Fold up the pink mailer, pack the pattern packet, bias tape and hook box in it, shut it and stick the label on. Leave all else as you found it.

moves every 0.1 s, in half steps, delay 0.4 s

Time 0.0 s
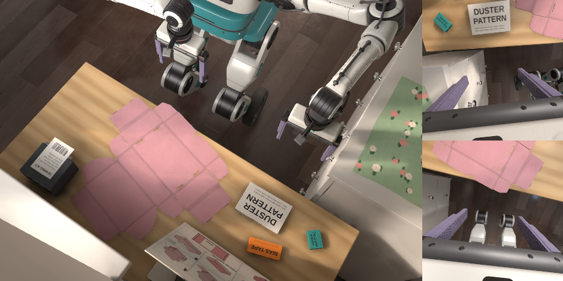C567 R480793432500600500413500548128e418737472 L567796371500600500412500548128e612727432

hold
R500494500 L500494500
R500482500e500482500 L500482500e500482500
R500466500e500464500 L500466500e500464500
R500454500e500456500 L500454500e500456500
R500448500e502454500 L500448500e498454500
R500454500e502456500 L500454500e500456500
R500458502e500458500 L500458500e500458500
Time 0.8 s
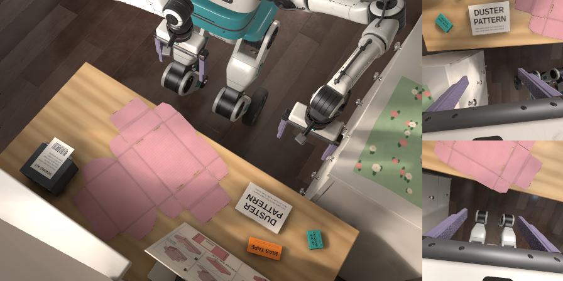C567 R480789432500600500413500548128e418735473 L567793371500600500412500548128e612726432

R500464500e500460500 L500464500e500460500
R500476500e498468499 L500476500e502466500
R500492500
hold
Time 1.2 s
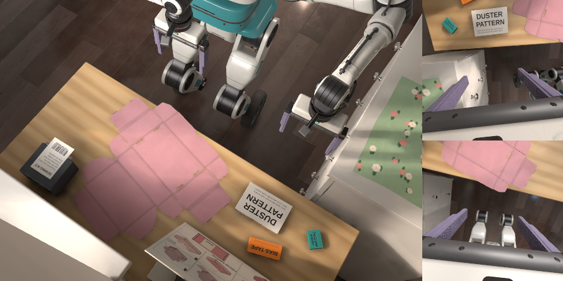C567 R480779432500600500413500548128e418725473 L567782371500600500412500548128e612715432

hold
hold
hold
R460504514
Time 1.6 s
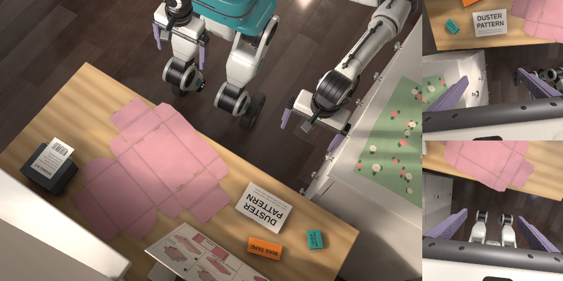C567 R480775432500600500413500548128e418719472 L567779371500600500412500548128e612709432

R418510527
R393514535
R388516539
R384516540
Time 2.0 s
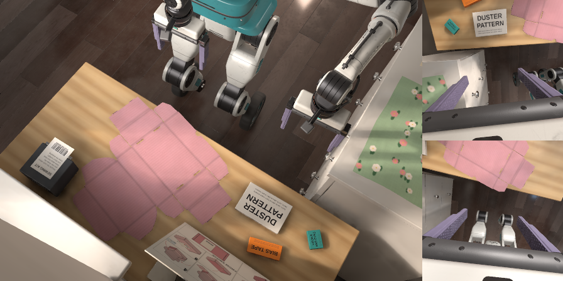C567 R480775433500600500412500548128e418719472 L568778371500600500412500548128e612709432

R385516542
R385516542
R384514540e443518593
R386514539e455516590
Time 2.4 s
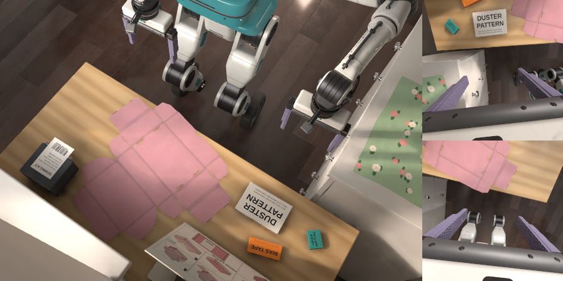C567 R456778440500600500412500548128e400723485 L567778371500600500412500548128e612709432

R394514537e464516586
R409512531
R430510524
R462506512
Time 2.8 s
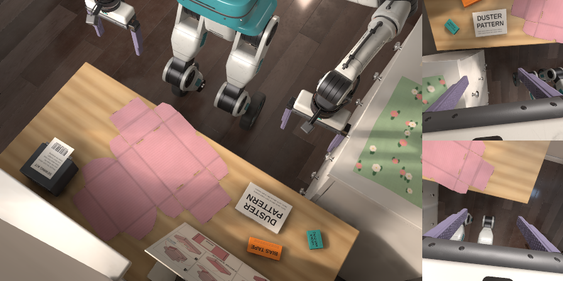C567 R430781449501600500412501548128e385729504 L567778371500600500412500548128e612709432

R488502503
hold
hold
hold
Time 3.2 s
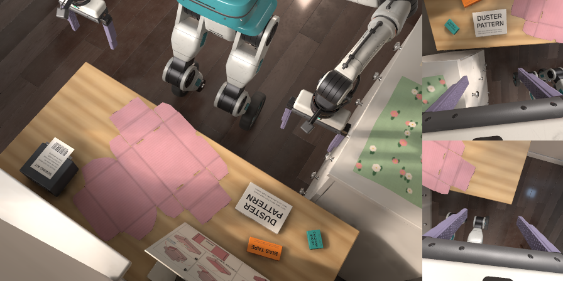C567 R412784456501600500413501548128e379732520 L567778371500600500412500548128e612709432

hold
L499502496498502500500
L496506493495502503500
L491510490491504506500
L488512486489504507500e508506506
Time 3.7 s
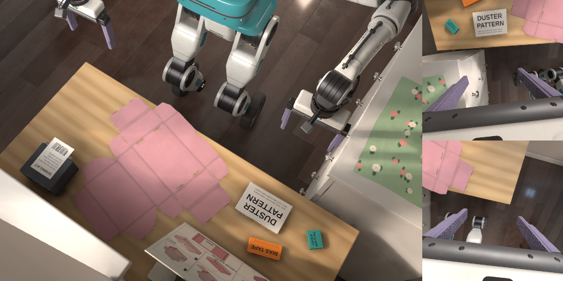C567 R412784456500600500412500548128e379732521 L567778371500600500412500548128e612709432

L485514483487506507500e508504506
L479514481484508510500e512510507
L474516478483510513500e514516507
L469516475479512514500e517520510
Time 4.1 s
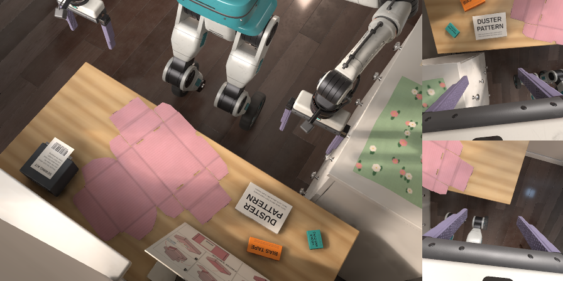C567 R412784456500600500413500548128e379732521 L566780370498600496413500550128e613711432

L460514473475516515500e519522512
L456510472473518517500e519524510
L451504469470520518500e519528510
R500500500 L447498464466524519500e519532510
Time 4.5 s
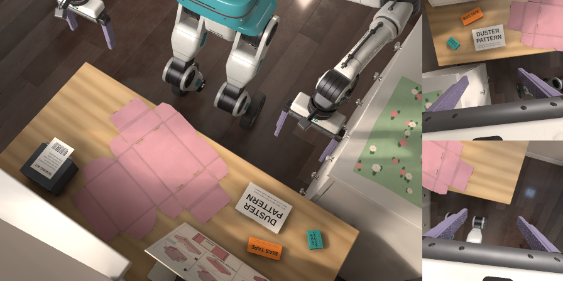C567 R412784456500600500412500548128e379732521 L562783365490598486417500555128e616712434

L445490460459528519500e519536510
L442480457454530516500e519536510
L438468458448534515500e517540508
L434456461444536514500e514540507
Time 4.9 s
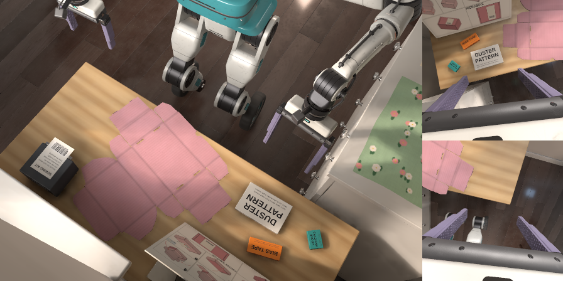C567 R412784455500600500412500548128e379732521 L553785359475591468425502566128e620717436

L430444468437538514500e511544503
L425432482433540511500
L421416497424540511500
L419396512416540509500
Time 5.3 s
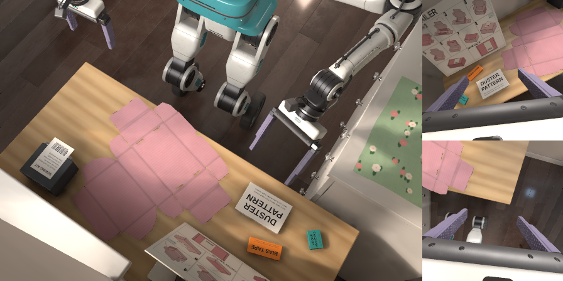C567 R412784456500600500413500548128e379732521 L540781350455572448441519578128e623725438

L421378530406540505500
L430374543401536500500
L439380559402532496500e492538485
L441390575404530496500e487526483
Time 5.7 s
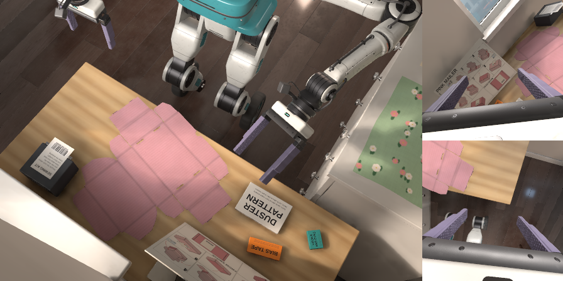C567 R412784455500600500412500548128e379732521 L523766345432537436462556573128e625735438

L440400596402530496500e482526478
L439420617400530497500e479522474
L443440632400532497500
L446462644400534495500e474518471
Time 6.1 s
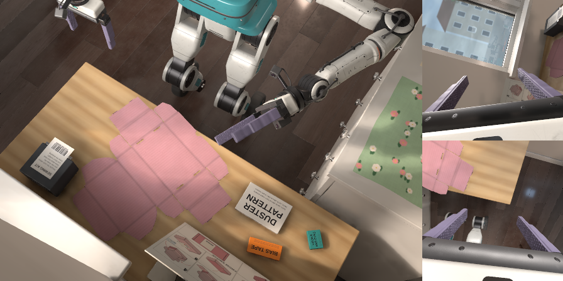C567 R412784455500600500413500548128e379732521 L508740355415493448478594525128e624744436

L451488649400534495500e471508468
L462510650400536497500e469500467
L472534643402538494500e467498467
L482558633403540494500e467492467
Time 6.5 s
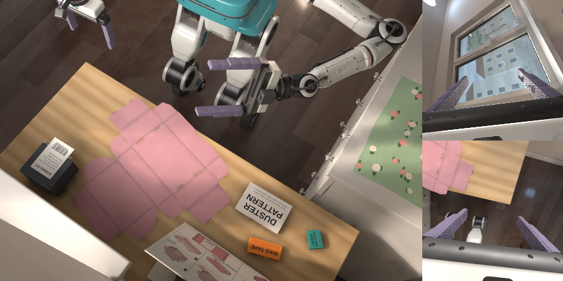C567 R412784455500600500413500548128e379732521 L494721380406470485479587456128e620749431

L492578615405542493500e464482466
L503592594407542491500e467476469
L513600569411542490500e470474472
L522604544414542487500e468468473
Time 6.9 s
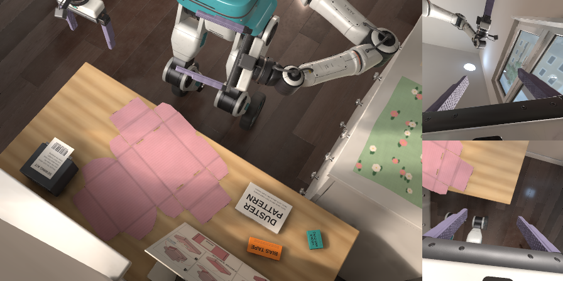C567 R412784455500600500413500548128e379732521 L485723412407481532463535414128e613750424

L530604519417540484500e467466475
L538600494421538481500e471464483
L543590475427538479500e473458484
L547576457432536478500e474462486
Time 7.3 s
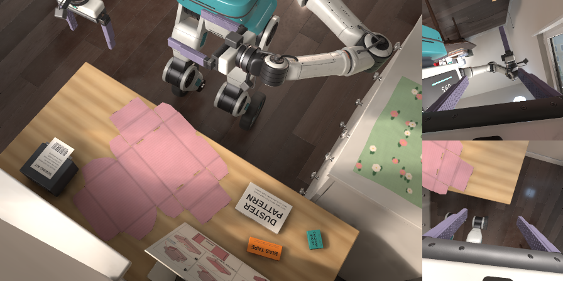C567 R412784456500600500413500548128e379732521 L485742434423520560437478426128e606746418

L546558447436532477500e477462489
L544540445443530477500e475458492
L541522450451530477500e476456494
L537506458457530478500e471460493
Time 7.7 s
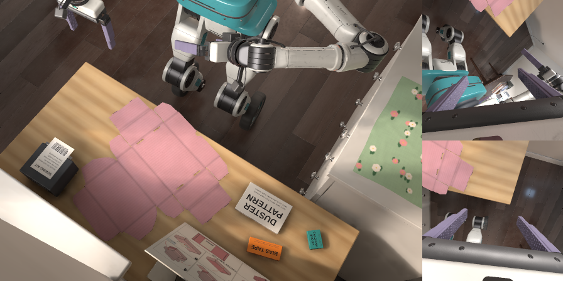C567 R412784455500600500413500548128e379732521 L493764434447565554416455470128e600738413

L531492467464528480500e472460495
L525484475470526481500e472460497
L520482482477524481500e473460499
L517480487481522484500e477468500
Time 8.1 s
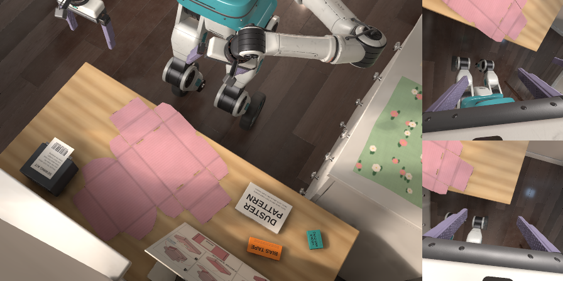C567 R412784456500600500413500548128e379732521 L503774423471591530406467510128e595729412

L514480490484518487500e482474501
L511484493487514489500e484476502
L509488494490510492500
L505490495494508493500
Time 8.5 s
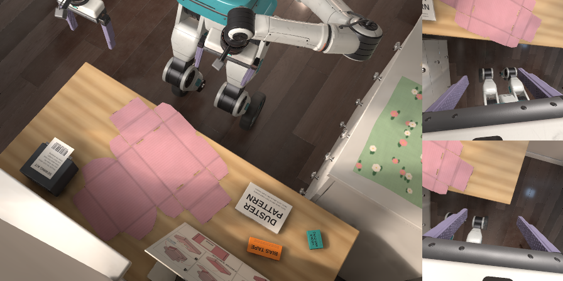C567 R412784456500600500413500548128e379732521 L509771417489599511408486535128e589720411

L503494497497504497500
hold
hold
L500500500500500500500
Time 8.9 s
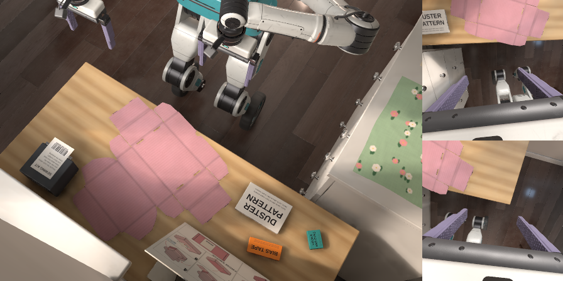C567 R412784456500600500413500548128e379732521 L511767415498600502412498547128e586715411

hold
hold
B500500504
B500500510
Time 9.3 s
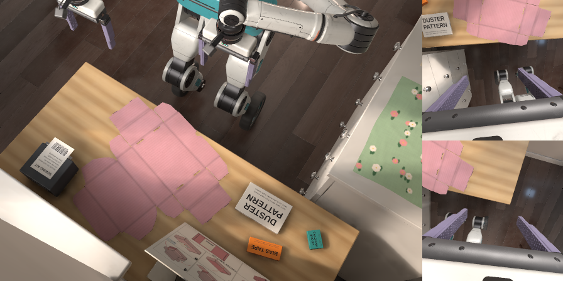C567 R412784455500600500412500548128e379732521 L512767414500600500413500548128e585715411

B500500517
B500500525
L502500500 B500500532
B500500538
B500500544
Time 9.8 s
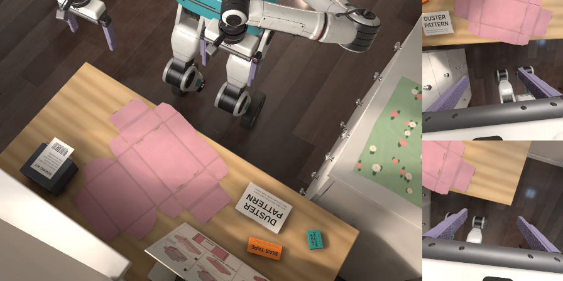C567 R414784453500600500411500546128e379732517 L515767414500600500411500546128e588715413

R501500498 B500500551
B500500556
L502500501 B500500561
B500500566
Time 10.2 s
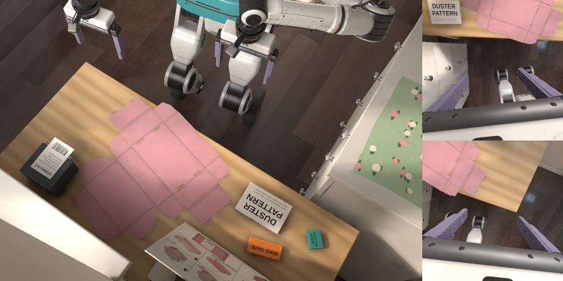C567 R421784443500600500407500537128e379732507 L525767415500600500407500537128e597715420

B500500570
B500500573
B500500576
B500500579
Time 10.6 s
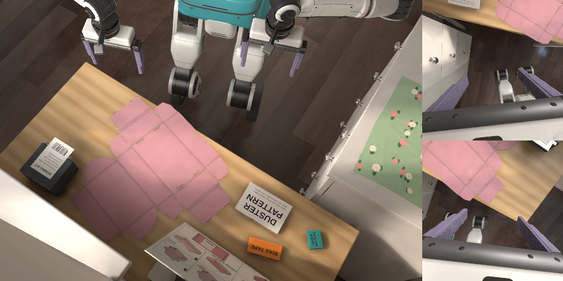C567 R436784428500600500402500520128e384732484 L544767419500600500402500520128e613715435

B500500581
B500500582
B500500582
B500500582
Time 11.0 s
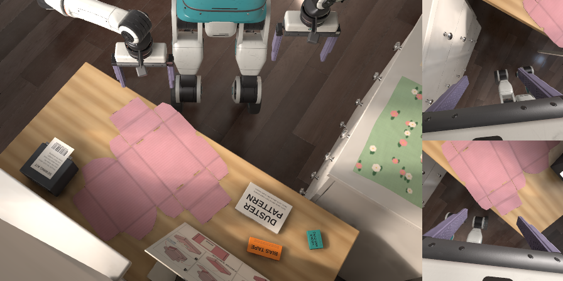C567 R459784413500600500400500497128e395732456 L566767429500600500400500497128e629715460

B500500581
B500500580
B500500578
B500500575
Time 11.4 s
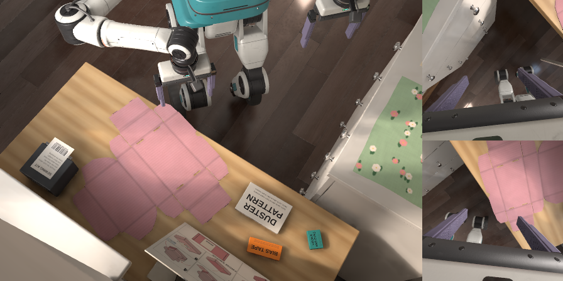C567 R488784402500600500404500472128e415732428 L587767445500600500404500472128e640715491

B500500572
B500500568
B500500564
B500500559
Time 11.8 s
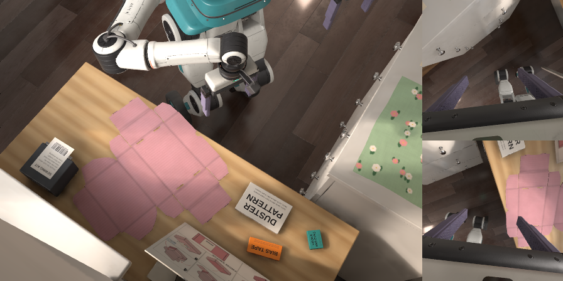C567 R517784400500600500414500449128e441732407 L603767466500600500414500449128e643715524

B500500553
B500500547
L500500498 B500500542
B500500536
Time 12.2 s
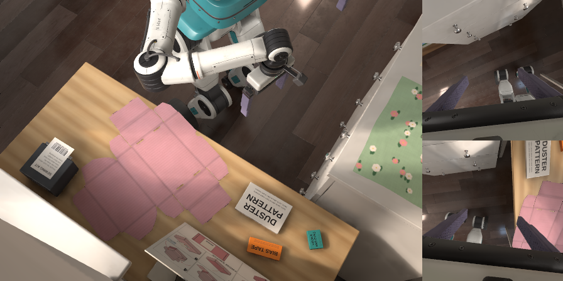C567 R542784403500600500426500433128e466732394 L612767485500600500426500433128e640715551

R498500500 B500500528
B500500521
B500500514
R500500498 L500500498 B500500507
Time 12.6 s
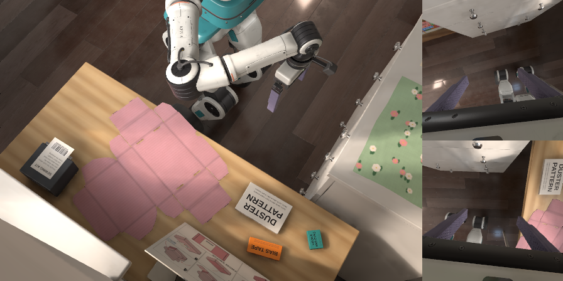C567 R558784409500600500436500423128e486732388 L616767500500600500436500423128e633715570

B501500499
B505500491
B510500482
B515500473
